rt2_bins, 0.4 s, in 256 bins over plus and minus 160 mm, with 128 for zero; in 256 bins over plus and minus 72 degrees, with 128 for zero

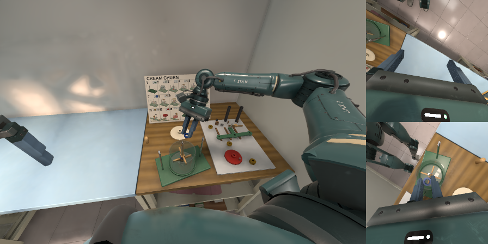R 405 -189 1061, -21 42 -88, 90 45 0, 20. L 338 214 1201, 0 0 -100, 0 100 0, 110. Base. Camera 106 -35 1410, 69 -31 -66, -42 -91 0

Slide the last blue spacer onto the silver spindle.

0 128 129 124 128 128 128 255 128 128 128 128 128 128 0 128 128 128
